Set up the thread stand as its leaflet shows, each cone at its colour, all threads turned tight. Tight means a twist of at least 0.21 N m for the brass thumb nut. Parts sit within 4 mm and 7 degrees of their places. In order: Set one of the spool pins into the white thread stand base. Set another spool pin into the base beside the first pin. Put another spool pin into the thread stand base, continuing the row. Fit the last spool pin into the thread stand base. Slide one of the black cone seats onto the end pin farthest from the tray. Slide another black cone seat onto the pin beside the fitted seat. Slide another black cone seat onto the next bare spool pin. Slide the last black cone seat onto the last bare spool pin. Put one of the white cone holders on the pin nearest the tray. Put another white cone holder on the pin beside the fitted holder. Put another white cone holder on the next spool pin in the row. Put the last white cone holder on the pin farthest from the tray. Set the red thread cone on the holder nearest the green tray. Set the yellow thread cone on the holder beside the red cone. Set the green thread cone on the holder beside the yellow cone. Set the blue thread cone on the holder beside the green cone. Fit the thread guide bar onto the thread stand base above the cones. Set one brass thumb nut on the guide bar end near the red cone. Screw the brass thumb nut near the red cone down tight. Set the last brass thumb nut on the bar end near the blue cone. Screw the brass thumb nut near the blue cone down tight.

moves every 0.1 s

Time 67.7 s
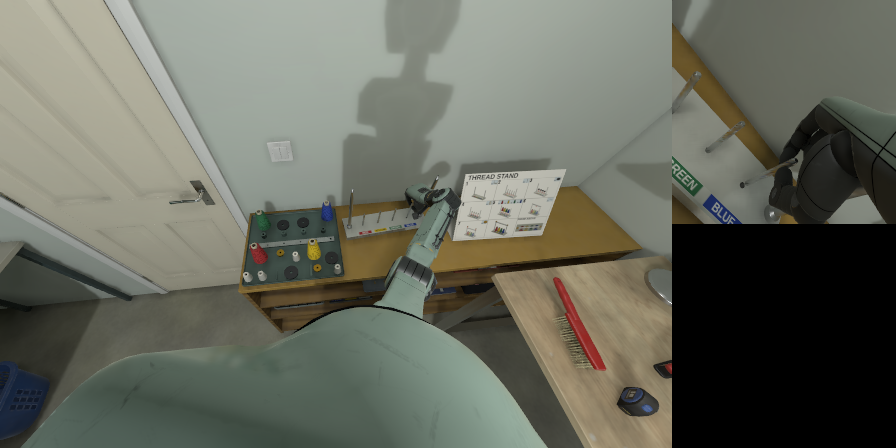C553 R582691419514597521466485593000t522542628i525563631m508554576r487552568e543634308 E524554

R499503500
R500503500
R500502500
R500502500
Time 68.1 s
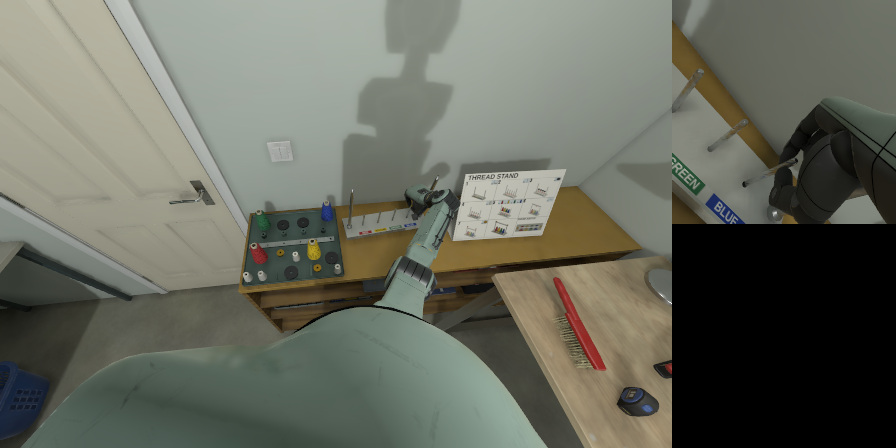C553 R582692419514597521466485593000t522542628i525563631m508554576r487552568e542634308 E524554

R500502500
R500503500
R500505499
R500500500
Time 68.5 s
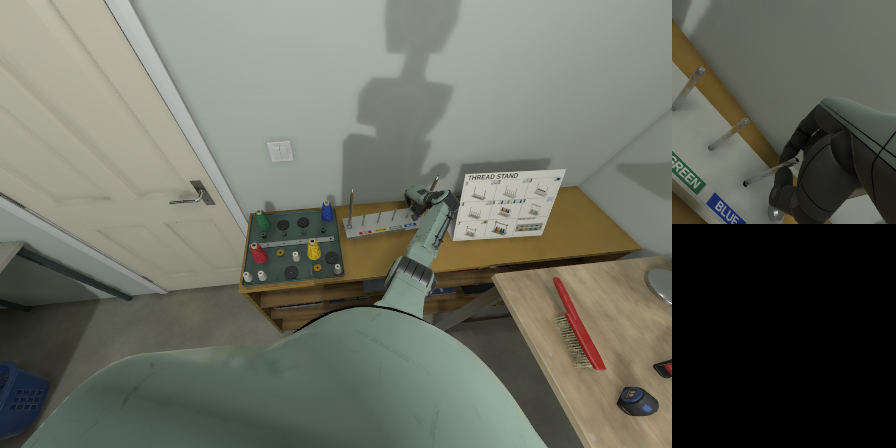C553 R582693419514597521466484593000t522542628i525563631m508554576r487552568e543634309 E524554

hold
hold
hold
Rt502506498
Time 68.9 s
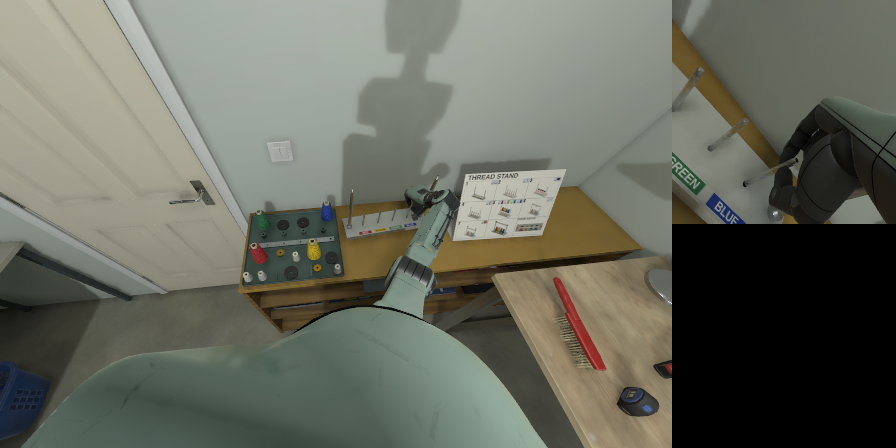C553 R582693419514597521466485593000t522542628i525563631m508554576r487552568e543634308 E524554

hold
R500500500
R500498500
R500496500
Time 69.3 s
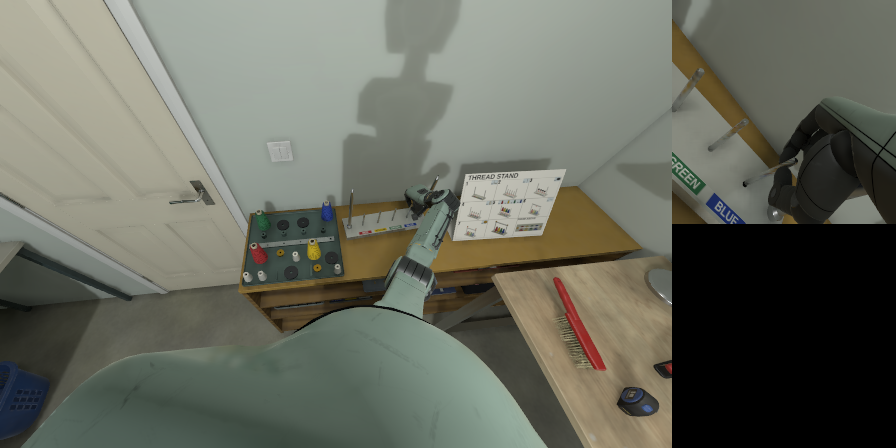C553 R582692419514597521466485593000t523542629i525563631m508554576r487552568e542634308 E524554

R500494500
R500494500
hold
hold
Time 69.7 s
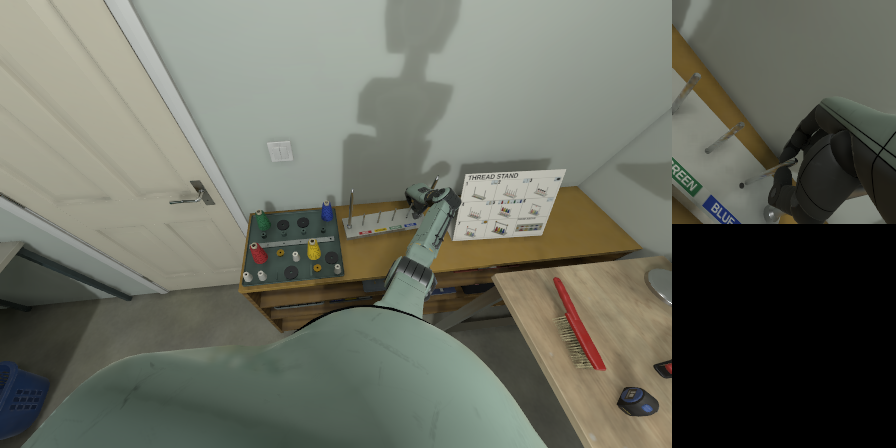C553 R582690419514597521466485593000t523542629i525563631m508554576r487552568e542634308 E524554

R500499500
hold
hold
R500501499502500499500
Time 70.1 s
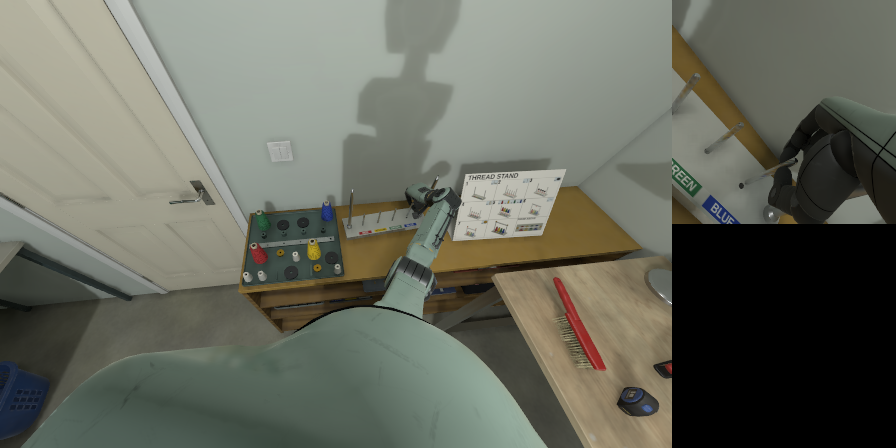C553 R582690419514597522466484593000t523542629i525563631m508554576r487552568e542634308 E524554

R500502500505500498500
R500503500505500498500
R500502499503500498500
R500502500
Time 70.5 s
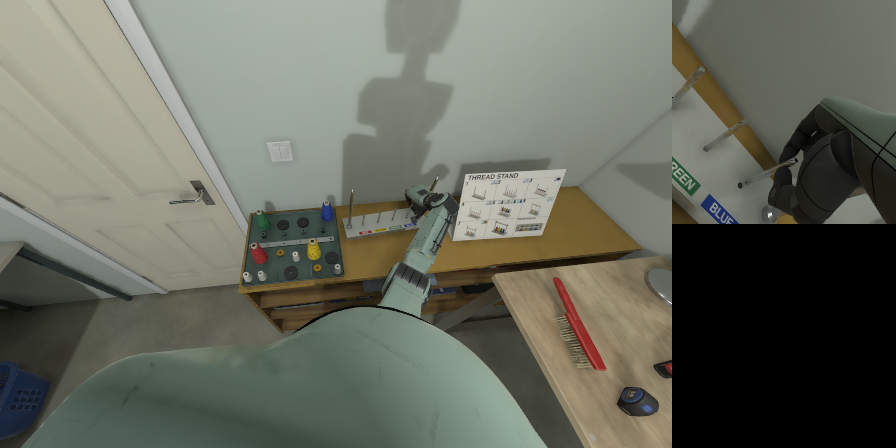C553 R582691419517595527465480592000t523542629i525563631m508554576r487552568e541637305 E524554

R500502500
R500502500
R500502500
R500503500
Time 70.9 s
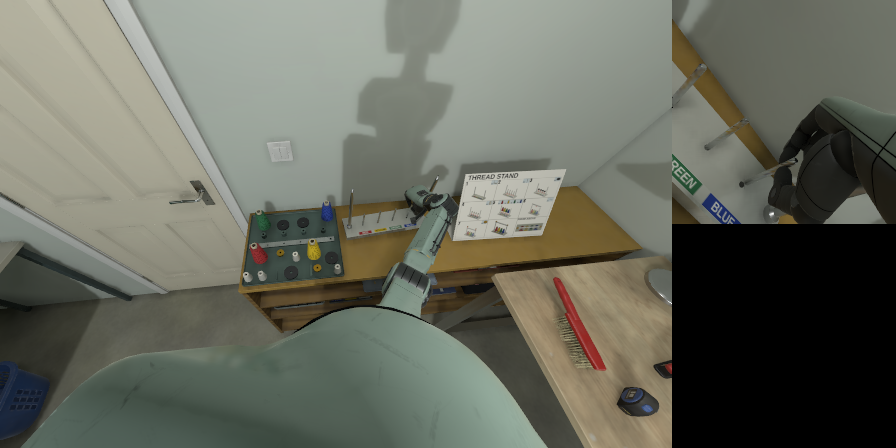C553 R582692419517595527465480592000t523542629i525563631m508554576r487552568e541637305 E524554

R500505500
R500500500
hold
hold
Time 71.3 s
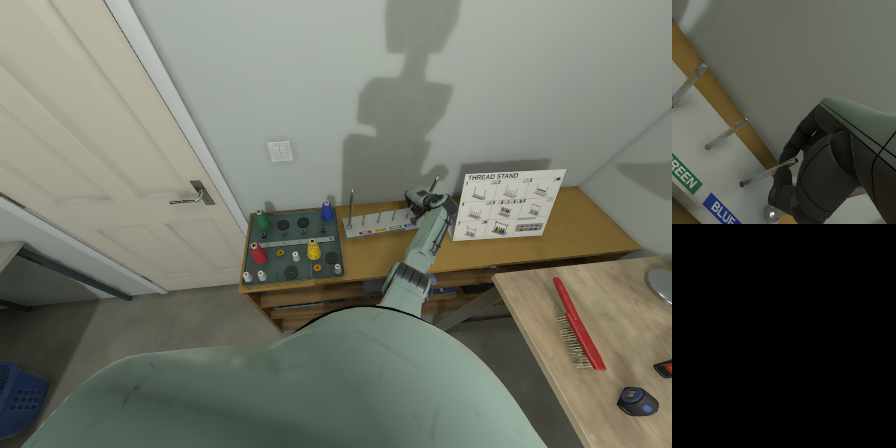C553 R582692419517595527465480592000t523542629i525563631m508554576r487552568e541637305 E524554

hold
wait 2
R500500500
R500498500
R500495500
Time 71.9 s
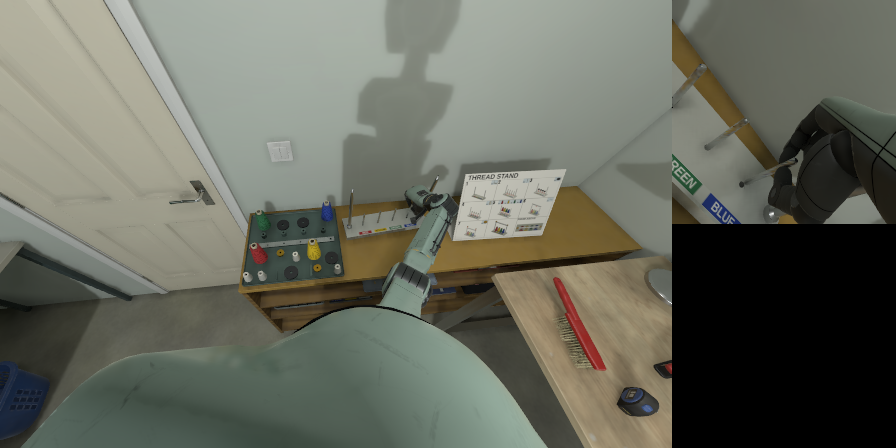C553 R582692419517595527465480592000t523542629i525563631m508554576r487552568e541637305 E524554

R500493500
R500494500
R500497500
hold
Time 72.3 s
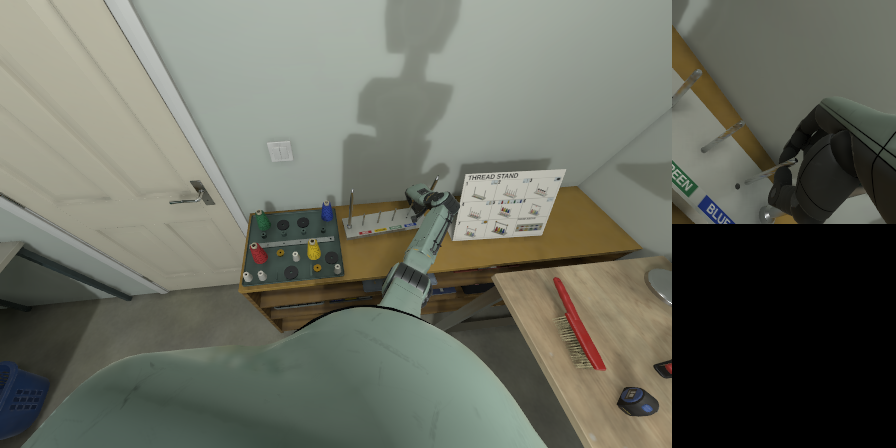C553 R582690419517595527465480592000t523542629i525563631m508554576r487552568e541637305 E524554

hold
hold
R500501500498500501500
R500503501495500502500
R500504501496500501500
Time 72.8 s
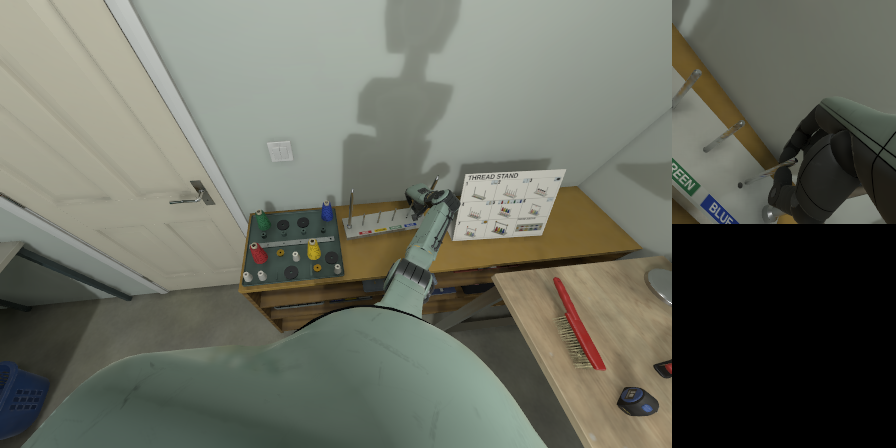C553 R582691419515596523466483592000t523542629i525563631m508554576r487552568e542635307 E524554

R499504500498500500500
R499503500499500500500
R500501500
R500501500
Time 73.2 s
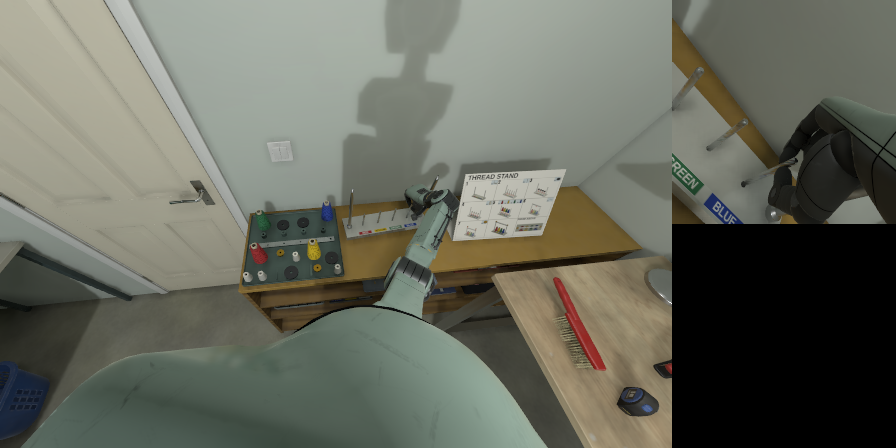C553 R582692419515596522466484593000t523542629i525563631m508554576r487552568e542634308 E524554

R500502500
R500504500
R500506499
R500499500
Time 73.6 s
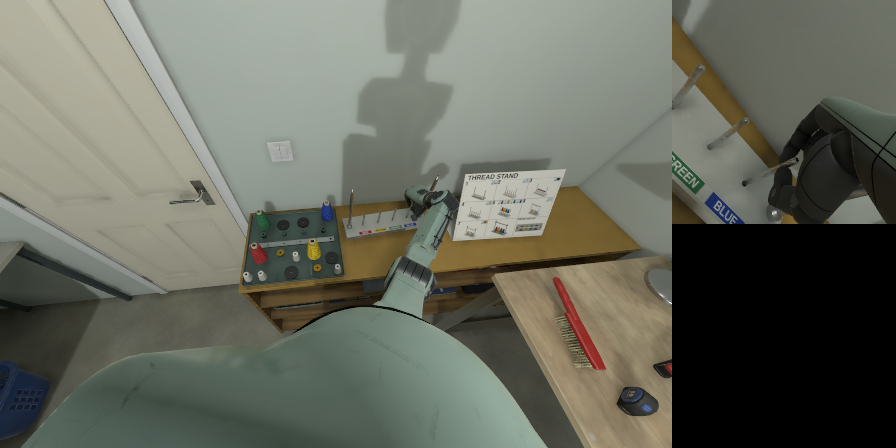C553 R582693419515596522466484593000t523542628i525563630m508554576r487552568e542634308 E524554

R500499500
hold
hold
hold
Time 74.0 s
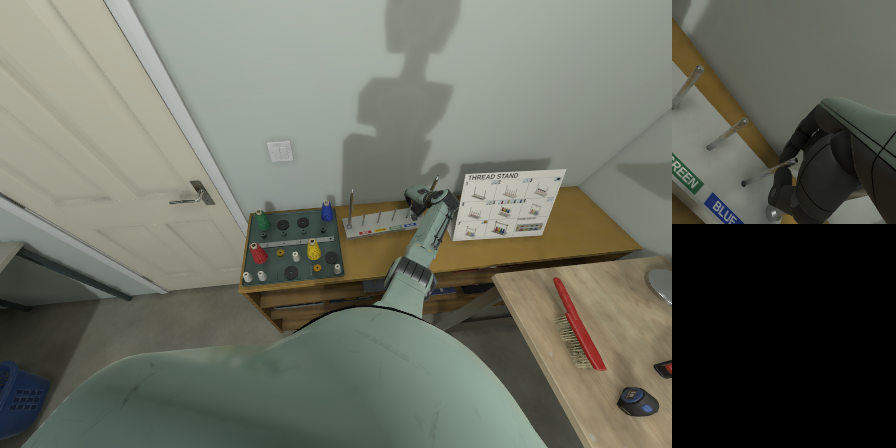C553 R582692419515596522466485593000t523542629i525563631m508554576r487552568e542634308 E524554

hold
R500498500
R500496500
R500494500
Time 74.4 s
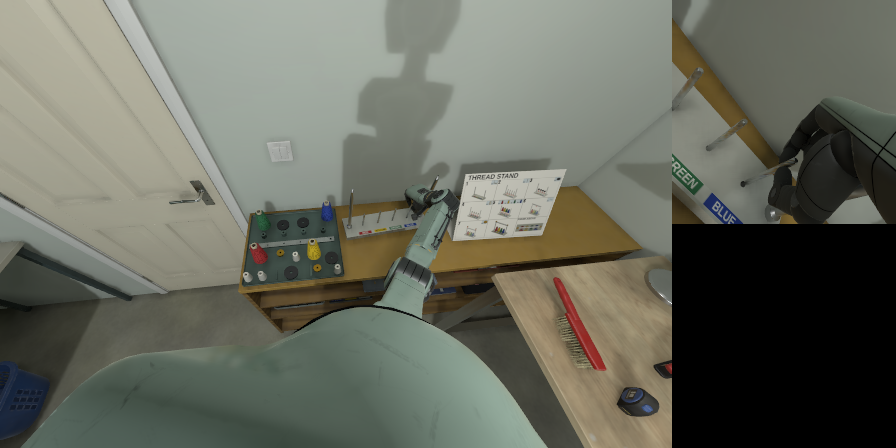C553 R582692419515596522466485593000t523542629i525563631m508554576r487552568e542634308 E524554

R500494500
R500496500
hold
hold
hold
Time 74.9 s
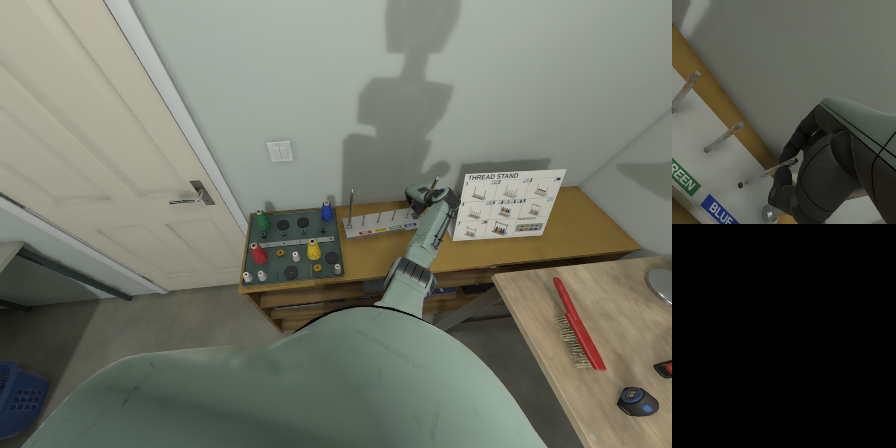C553 R582690419515596522466484593000t523542629i525563631m508554576r487552568e542634308 E524554

R500501500498500501500
R500503500496500502500
R500504500496500501500
R500505500
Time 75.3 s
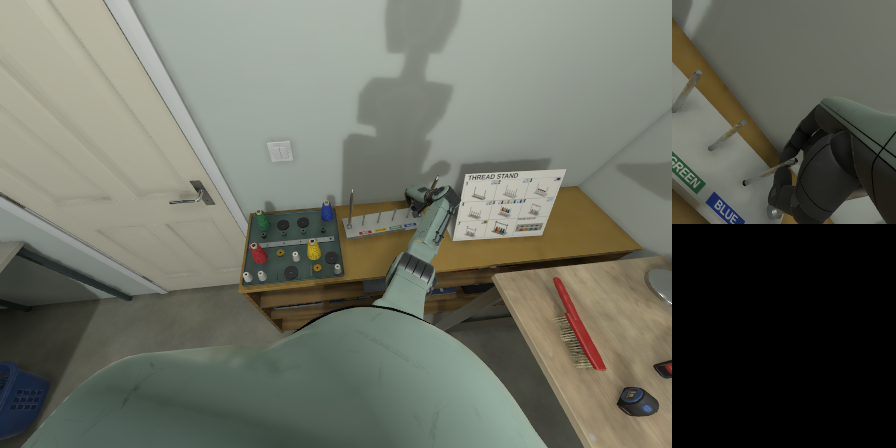C553 R582692419514598517466488593000t523542629i525563631m508554576r487552568e543632310 E524554

R500502500
R500501500
R500502500
R500503500500500501500
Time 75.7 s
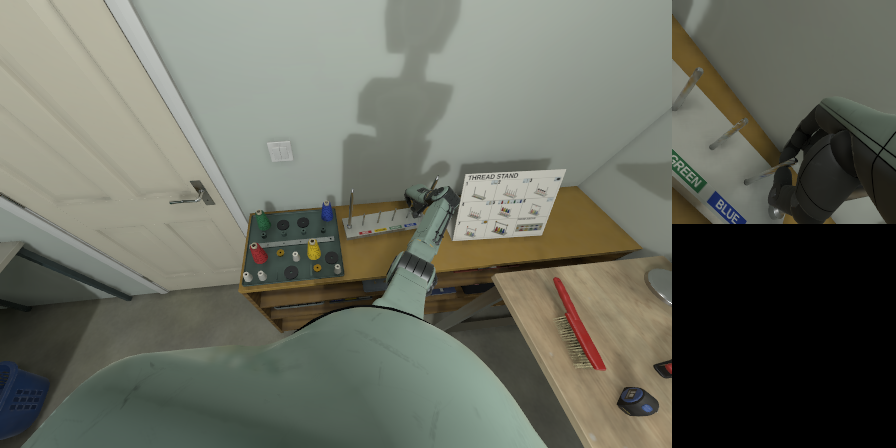C553 R582693419514598517466488593000t523542629i525563631m508554576r487552568e543631310 E524554

R500504500
R500505500
R500505499
R500505499
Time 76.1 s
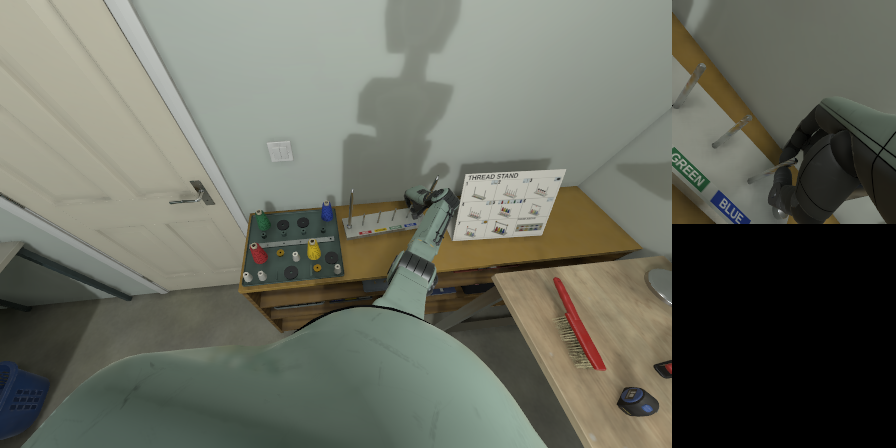C553 R582695419513598517466488593000t523542629i525563631m508554576r487552568e544631311 E524554

R500506500
R500506500
hold
R499501500
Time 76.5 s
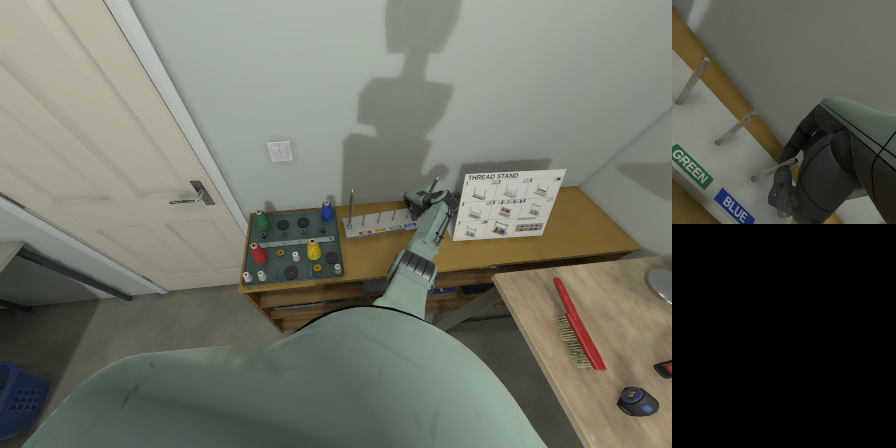C553 R582697419513598517466488593000t523542629i525563631m508554576r487552568e544631311 E524554

R500500500
hold
R500500500
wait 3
R500499500t500504498i501496497
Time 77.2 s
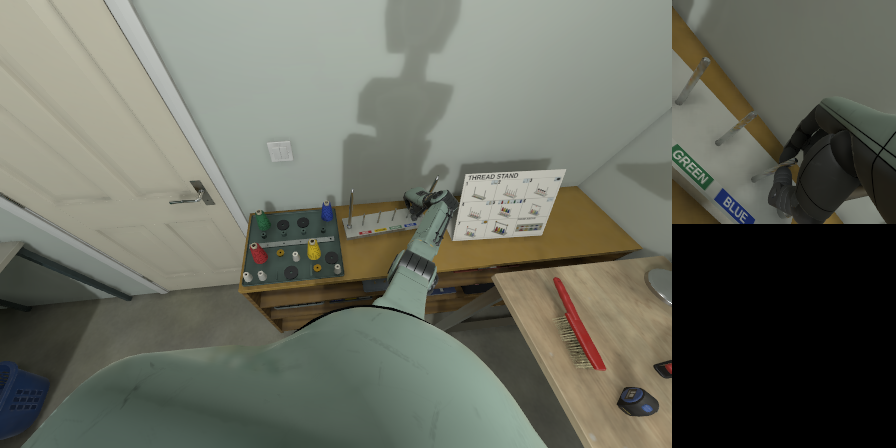C553 R582697419513598517466488593000t523542629i525563631m508554576r487552568e544631311 E524554

Rt500501499i500499499
R500498500t500499500i500501500
hold
R500497500t500499500i500501500
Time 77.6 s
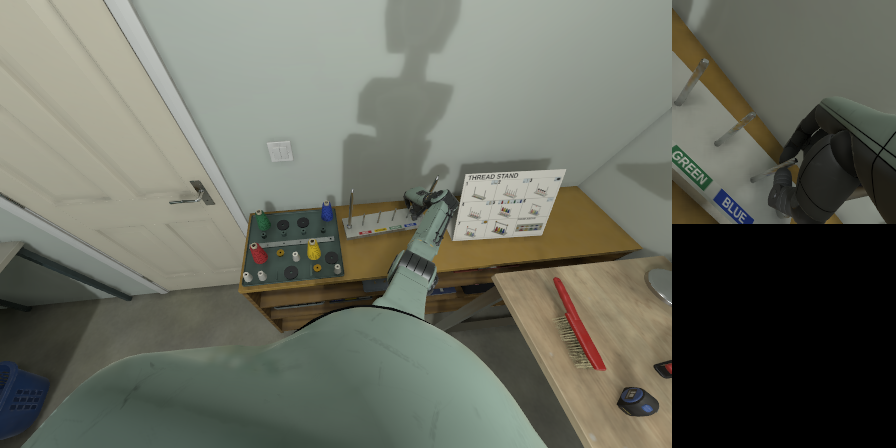C553 R582696419513598517466488593000t523540629i525565631m508554576r487552568e544631311 E524554

R500494500t500499500i500501500
R500488500t500496500i499503500
R499482499t500493500i499509499m500499504r500498504
R496476497499501500500t500491500i498513499m500498508r500499506
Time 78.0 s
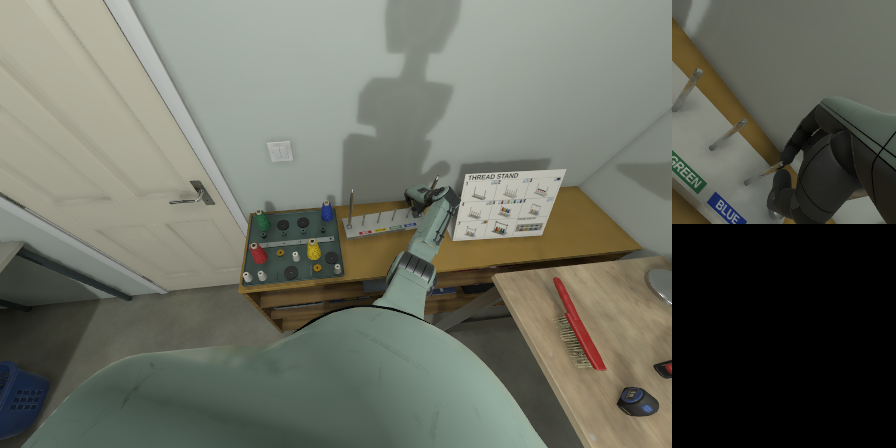C553 R582691419513598517466488593005t523537629i524568631m508554577r487551568e543632310 E524554

R491472495499502501500t500490500i499514500m500498509r500499506
R483479489498504501500t500490500i499512500m500499508r500499507
R474489483497506502500t499489504i499511500m500500506r500499506
R466496479497508502500t496489510i498511503r500499505
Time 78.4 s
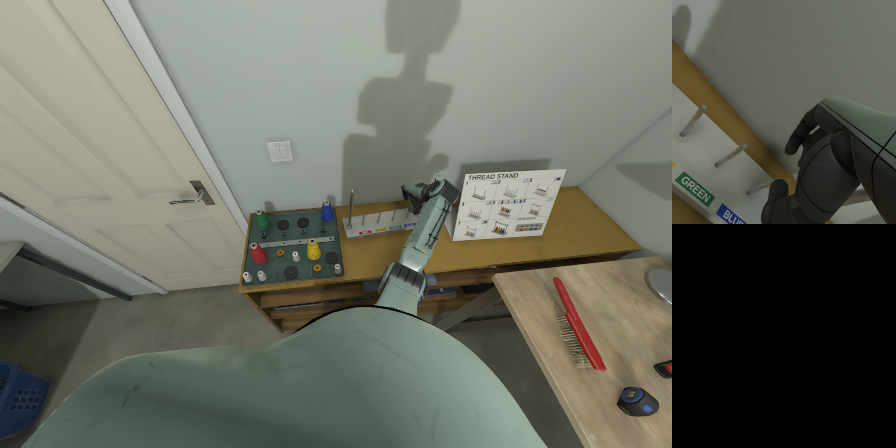C553 R575682414513598514472490596024t522525629i523585630m508552587r487549577e537639305 E524554

R460501475497509503500t496489515i497510509
R457505472496509503500t496494512i497508510
R456507471496509503500t500497505
R456509472496510503500t499501499
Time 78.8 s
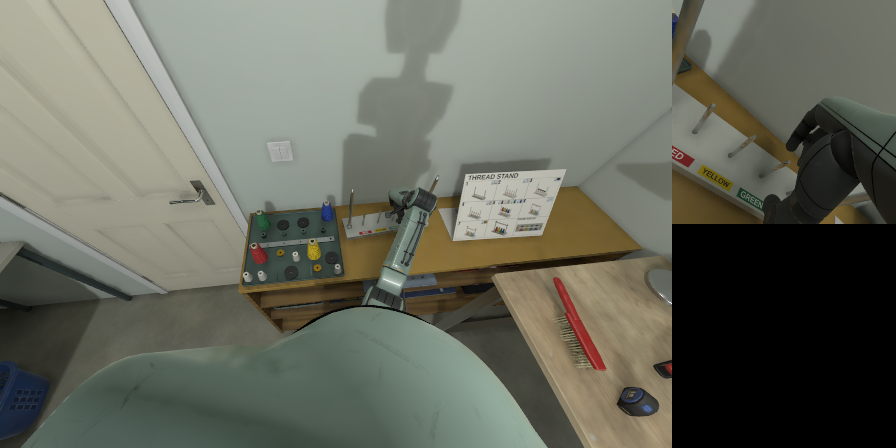C553 R557683402510599508486493599040t518514644i520596641m508552589r487549580e524651293 E524554

R457510473496510503500t499501497
R456510473496510503500t501501496
R456509473495510504500
R456509473495509504500
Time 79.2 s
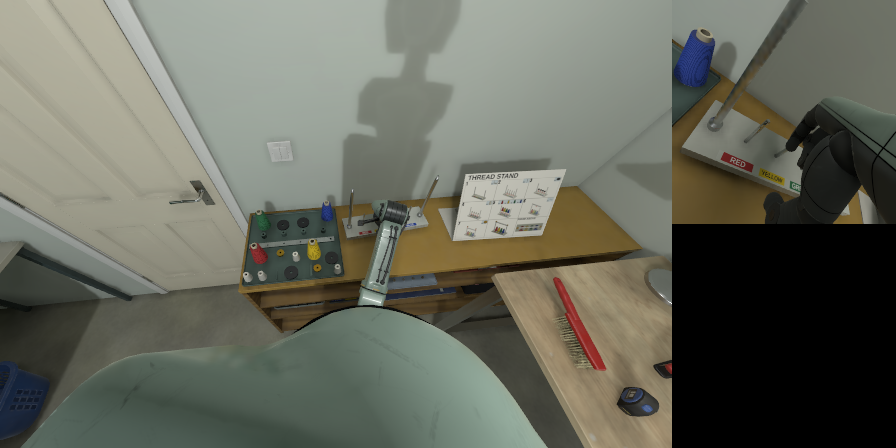C553 R537687389507600501502499600039t519516640i519596641m508552589r487549580e513659281 E524554

R457510473496509503500
R456510474496509503500
R455510475496508503500
R455510477497508502500
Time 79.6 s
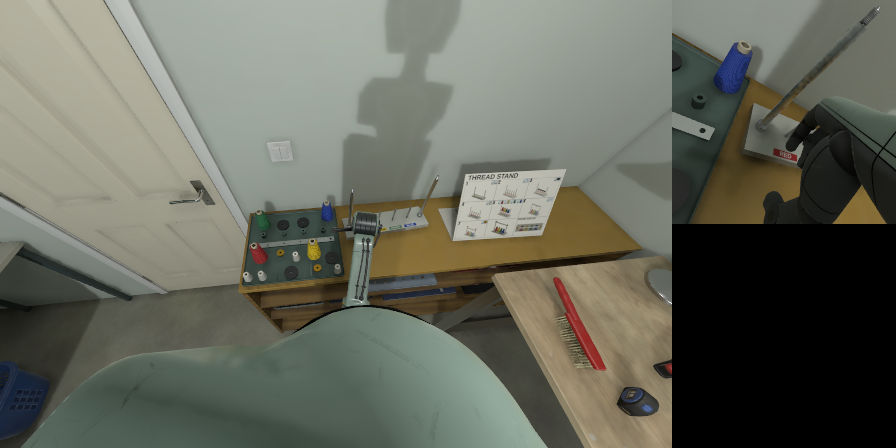C553 R517691377502600495516504599039t520516639i519596641m508552589r487549580e505663269 E524554

R455512478497507502500
R458514480497506503500
R462516483497505503500
R470518487498503502500
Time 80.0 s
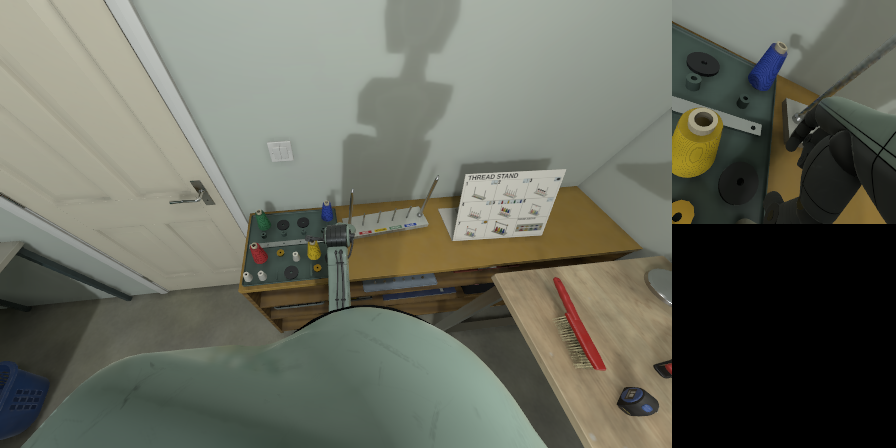C553 R498697368498600492526509596039t520516639i519596641m508552589r487549580e501664261 E524554

R479521490
R488519494500500500500
R496516498
R500510500
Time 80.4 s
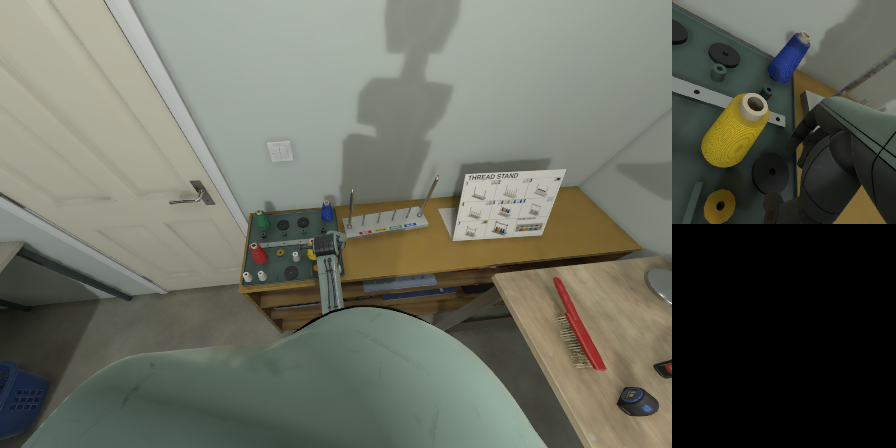C553 R492706365498600491527509596039t520516639i519596641m508552589r487549580e501665257 E524554

hold
hold
R500500500
hold
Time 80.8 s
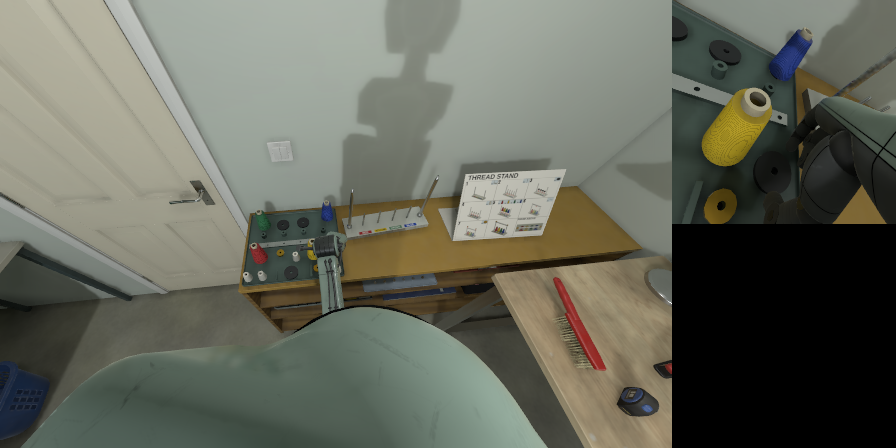C553 R492707365498600491527509596039t520516639i519596641m508552589r487549580e501665257 E524554

R500504501
R500510501500501501500
R500512501
R499511501
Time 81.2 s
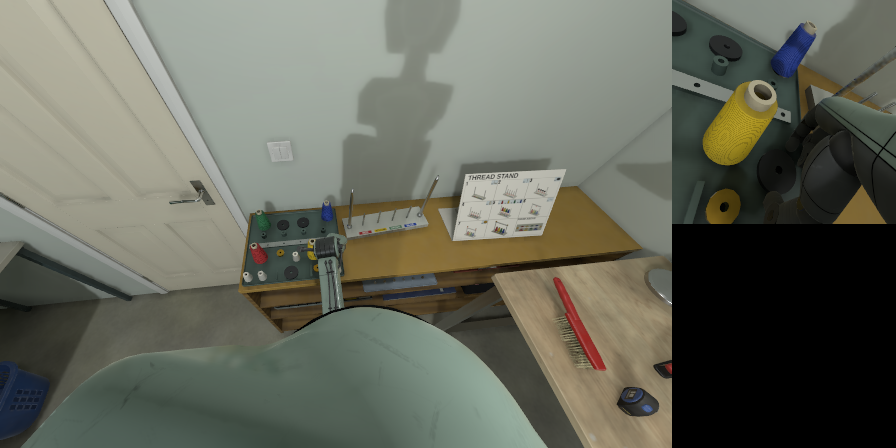C553 R492710365497600491528510596039t520516639i519596641m508552589r487549580e501665256 E524554

R499507501
R500504499
hold
hold
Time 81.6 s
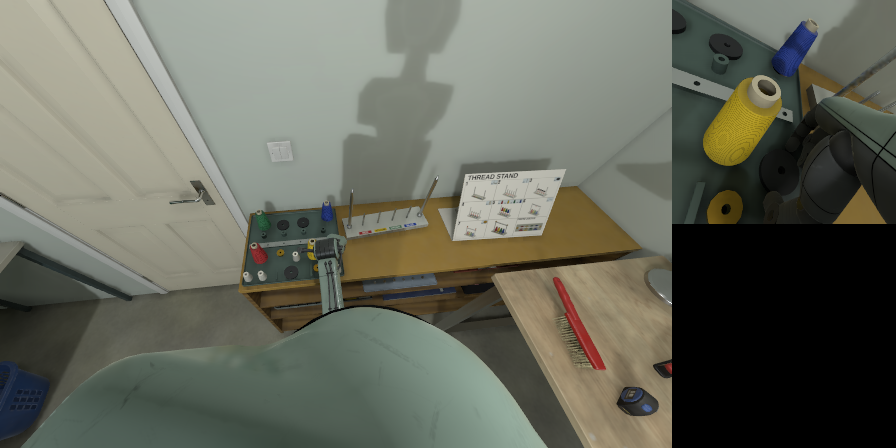C553 R492712366497600492528509596039t520516639i520596641m508552589r487549580e501665256 E524554

R500506499t501502497i501499497
R500508499t500503500i500498500
R500509499t501507499i501494499m500500498r500500498
R499508498t500511498i501489499m500500496r500500496
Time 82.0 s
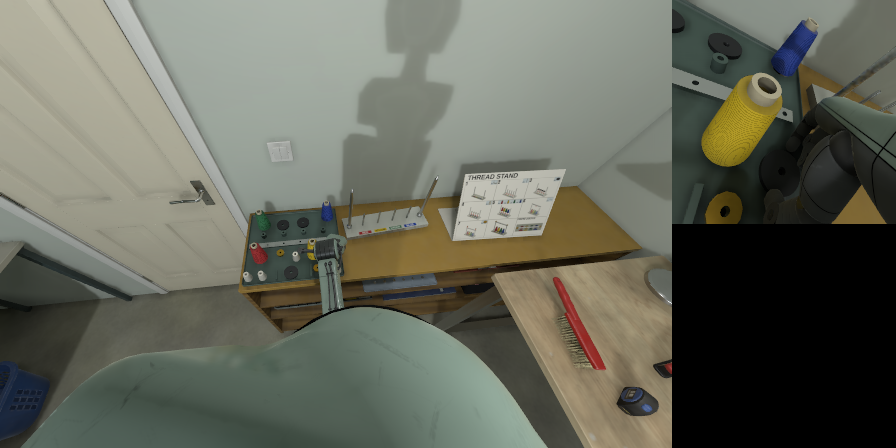C553 R492712367497600493528508596035t520519639i520593638m508552589r487549579e501665256 E524554

Rt501511497
Rt500505498i500494499m500500496r500500496
Rt500499500i500499500m500500496r500500497
Rt501500500m500500496r500500497
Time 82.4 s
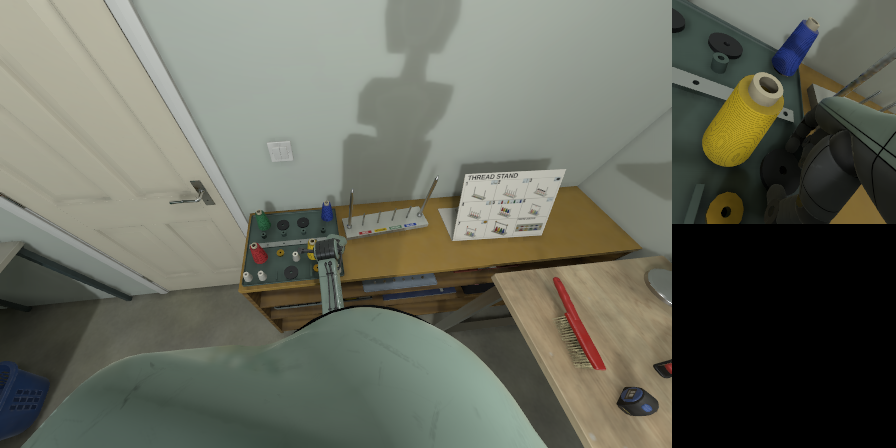C553 R492713367497600493528508596029t520523636i521590637m508552583r487549574e501665256 E524554

Rt500502499i500497499m500500497r500501497
Rt501503498m500500497r500501497
Rm500501497r500501497
Rt501505498i501495499r500501498
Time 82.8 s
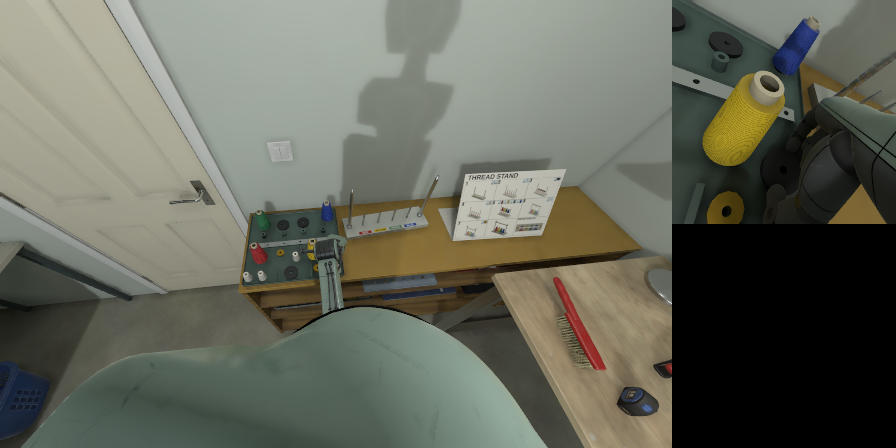C553 R492713366497600492528508596030t521522635i521591636m508553579r487550570e501665256 E524554

Rt501506498i501494499
Rt500507498i501493498
Rt500508497
R500503498t500509497i501492498m500501499r500500499
R500502498i501491498r500501499
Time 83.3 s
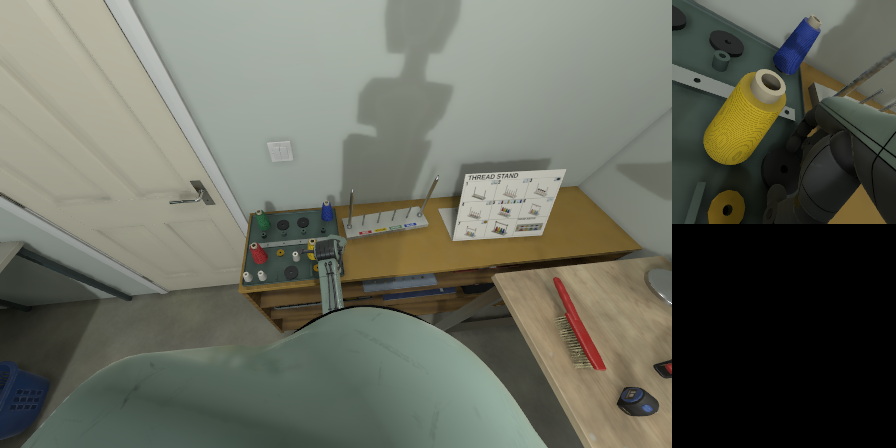C553 R492713366497600492528509596030t520522634i521590635m508554578r487551569e501665256 E524554

R500501499
R500500499
R500499499t501510497m500500498r500500499
R500498499
R500497500
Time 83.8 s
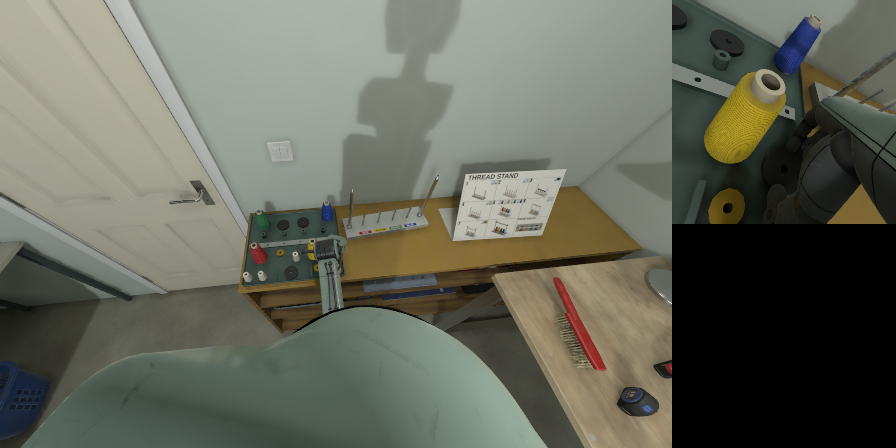C553 R492713365497600491528509596031t520522634i521590635m508554576r487551568e501665256 E524554

R500497500
R500497500
R500497500
R500495500
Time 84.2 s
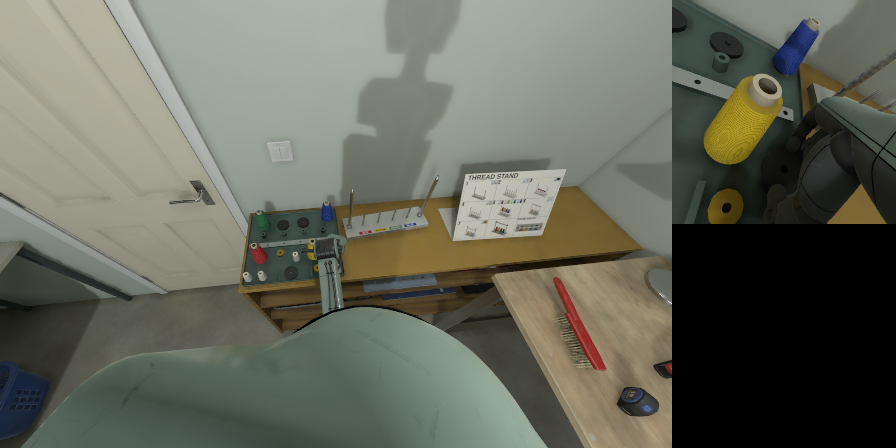C553 R492712365497600491528509596031t520522634i521590635m508554575r487551568e501665256 E524554

R500494500
R500494500
R500492500
R500490500
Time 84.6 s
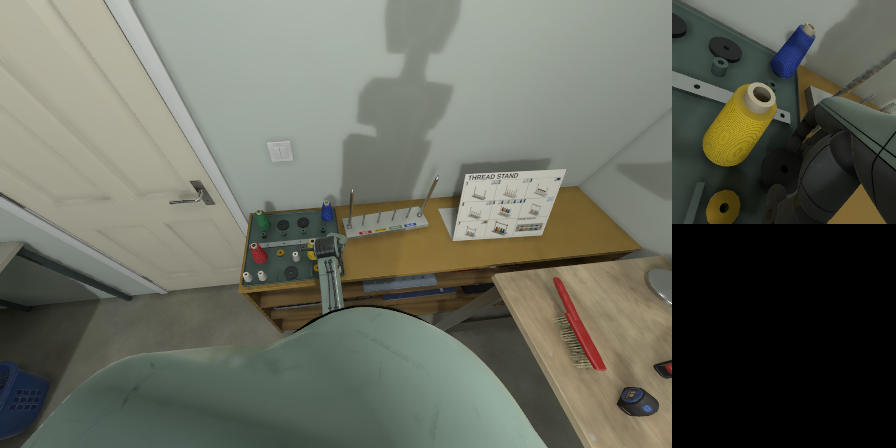C553 R492709365497600491528509596031t520522634i521590635m508554575r487551568e501665257 E524554

R500489500
R500491500
R500492501
hold
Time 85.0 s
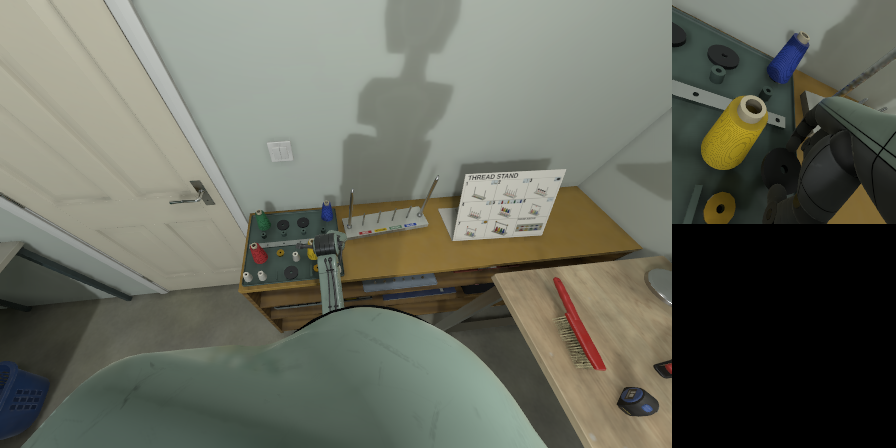C553 R492704366497600491528509596031t520522634i521590635m508554575r487551568e501665258 E524554

R500499500
hold
hold
R509496505500501500500
R520491511501503500500
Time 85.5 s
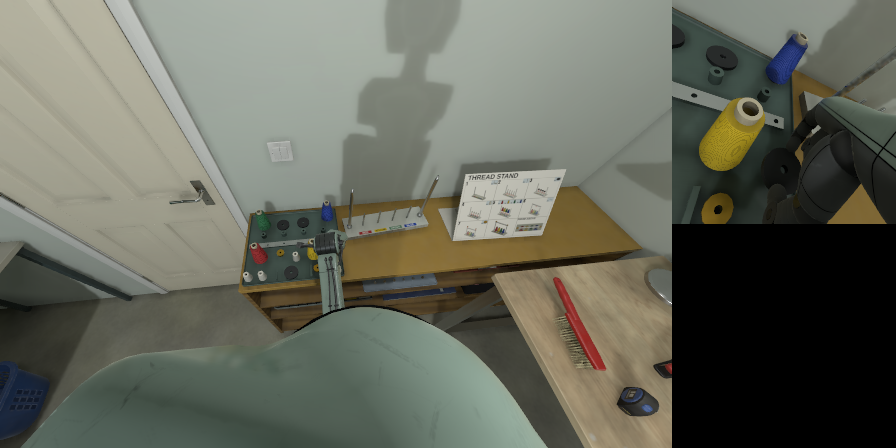C553 R494704366497600491528509595031t520522634i521590635m508554575r487551568e501665259 E524554

R530488517501505500500
R538485521501506500500
R542483524501507500500
R545482525502508500500
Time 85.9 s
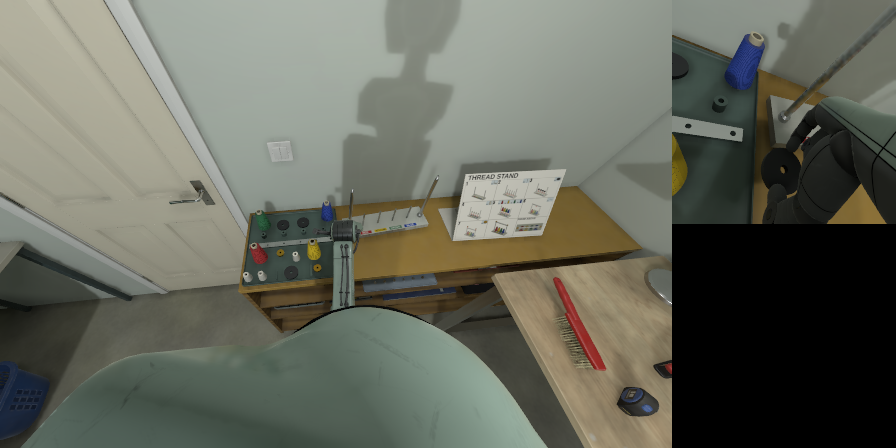C553 R509697375496600493537508593031t520522634i521590635m508554575r487551568e503663268 E524554

R546482526502509499500
R545482526502509499500
R545483525502510499500
R546483525502510499500
